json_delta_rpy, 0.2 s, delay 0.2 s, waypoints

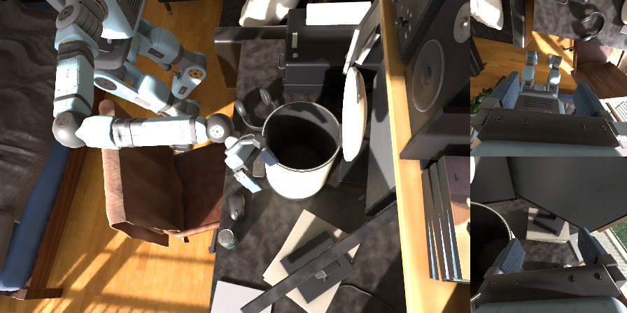R 695 -745 439, 68 -50 -54, -35 -87 36, 94. L 511 0 649, 0 0 -100, 0 -100 0, 94. Camera 754 -1020 1237, -16 37 -92, 99 11 -13

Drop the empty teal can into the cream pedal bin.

{"right": {"position": {"x": -66.5, "y": -37.3, "z": -70.0}, "rotation": {"roll": 10.9, "pitch": 4.5, "yaw": -11.8}}, "left": {"position": {"x": 0.3, "y": 0.0, "z": 0.1}}}
